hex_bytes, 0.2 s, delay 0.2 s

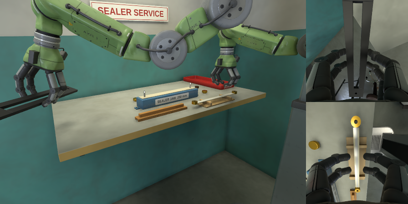R 342 212 854, 0 100 0, 51 0 -86, 27, tips 18 -22 131, 18 22 130, -18 22 130, -18 -22 131. L -332 137 490, -34 94 -1, 93 33 -15, 46, tips 19 30 146, 18 -31 146, -18 -31 146, -18 30 146. Base. Camera 288, -1 32 95, 100 4 0

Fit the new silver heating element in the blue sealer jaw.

74D80087E800800800C89800800800800800800800800800800800800800800800800800800C09800800800800800800800800800800800800800800800
